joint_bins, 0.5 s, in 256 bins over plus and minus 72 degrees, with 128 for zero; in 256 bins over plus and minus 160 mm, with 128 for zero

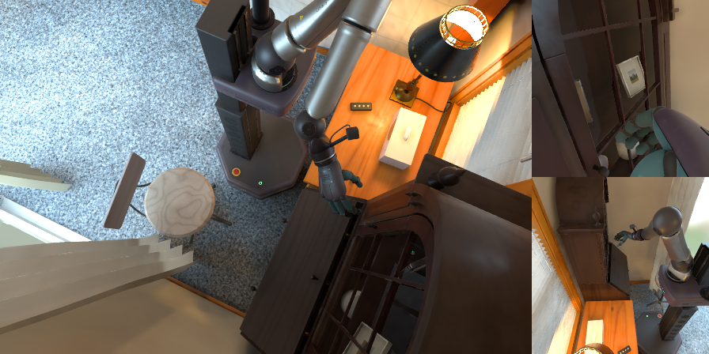R joints -28 37 -89 135 132 50 -61, 425 -275 602, 75 8 -66, 23 -96 15, 60, tips 15 10 125, 21 85 126, 4 85 125, -12 85 122, -27 84 111. Torso joints 893. Camera 263 -490 1492, -9 18 -98, 91 42 0

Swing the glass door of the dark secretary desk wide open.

117 140 125 128 140 113 131 152 128 124 128 128 128 128 128 128 128 128 128 128 128 127 128 129
